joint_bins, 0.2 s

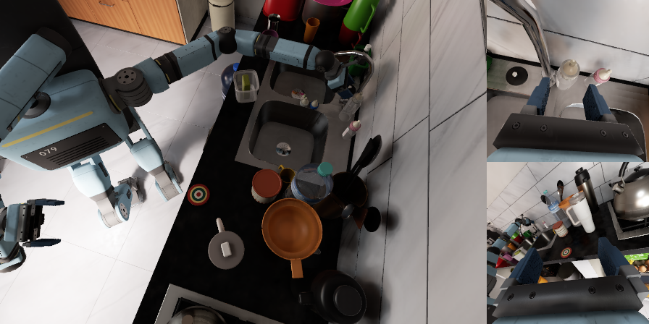R joints 45 19 -28 138 -130 66 36, 443 -44 1193, 49 87 -7, 82 -48 -32, 94. L joints 90 100 -82 64 -105 48 15, 394 1050 1080, 52 56 -64, 73 -68 0, 58. Torso joints 224. Camera 767 356 1871, -33 19 -92, 47 88 1

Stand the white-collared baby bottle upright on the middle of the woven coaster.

128 128 128 128 128 128 128 255 126 117 126 111 133 123 121 157 128
